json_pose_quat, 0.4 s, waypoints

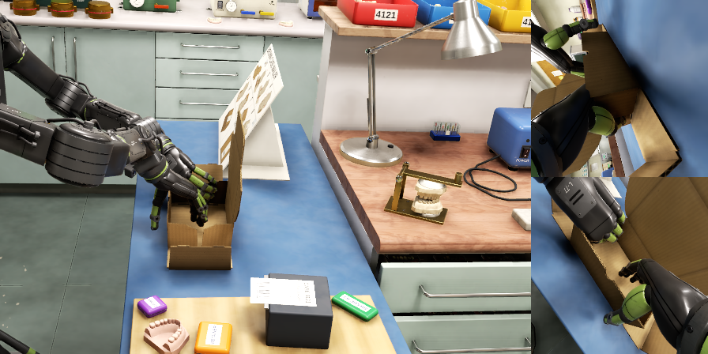R 476 -51 37, -4 -6 -100, 91 41 -6, 86, tips 14 0 125, 21 97 125, 5 104 127, -13 98 122, -28 98 105. L 554 88 27, 82 0 -57, 0 100 -1, 0, tips 12 -40 123, 22 -52 125, 5 -52 125, -12 -53 121, -27 -52 109. Base. Camera 455 -1360 778, 15 89 -43, 99 -13 8
{"right": {"position": [0.476, -0.051, 0.037], "rotation": [0.001, -0.542, -0.840, 0.035], "gripper": 0.086, "thumb": [0.014, 0.000, 0.125], "index": [0.021, 0.097, 0.125], "middle": [0.005, 0.104, 0.127], "ring": [-0.013, 0.098, 0.122], "little": [-0.028, 0.098, 0.105]}, "left": {"position": [0.554, 0.088, 0.027], "rotation": [0.465, -0.003, 0.885, -0.002], "gripper": 0.000, "thumb": [0.012, -0.040, 0.123], "index": [0.022, -0.052, 0.125], "middle": [0.005, -0.052, 0.125], "ring": [-0.012, -0.053, 0.121], "little": [-0.027, -0.052, 0.109]}, "base": [0.000, 0.000, 0.000]}

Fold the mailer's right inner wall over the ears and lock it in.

{"right": {"position": [0.463, -0.052, 0.105], "rotation": [0.009, -0.539, -0.841, 0.043], "gripper": 0.085, "thumb": [0.015, -0.003, 0.124], "index": [0.021, 0.098, 0.125], "middle": [0.004, 0.098, 0.126], "little": [-0.028, 0.098, 0.106]}, "left": {"position": [0.554, 0.093, 0.006], "rotation": [0.475, -0.002, 0.880, 0.004], "thumb": [0.019, -0.070, 0.108], "index": [0.020, -0.036, 0.117], "middle": [0.005, -0.045, 0.121], "ring": [-0.012, -0.051, 0.120], "little": [-0.027, -0.048, 0.108]}, "base": [0.000, 0.000, -0.001]}
